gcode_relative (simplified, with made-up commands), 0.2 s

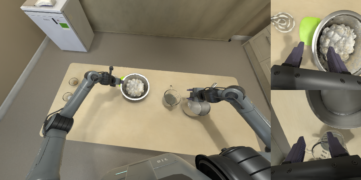R 333 -478 939, 35 -5 -94, -90 26 -35, 55. L 590 41 912, 30 -33 -89, -49 -86 15, 58. Base. Camera 214 -13 1613, 35 -9 -93, -24 -97 0

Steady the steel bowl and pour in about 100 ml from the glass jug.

T1 G91 G1 X10.7 Y9.4 Z-1.0 A-1.5 B2.4 C8.1 S55.1
